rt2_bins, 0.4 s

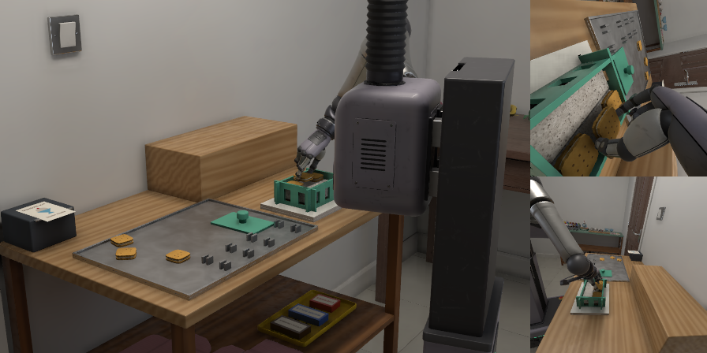R 353 -484 878, 38 -10 -92, 29 96 2, 24, tips 13 14 104, 12 64 105, 6 37 53, -8 35 47. Base. Camera -209 1184 1421, 36 -89 -30, -93 -37 -1

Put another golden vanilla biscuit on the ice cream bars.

0 128 128 127 128 128 128 226 127 121 130 127 135 130 128 128 128 128 129 127 128 128 128
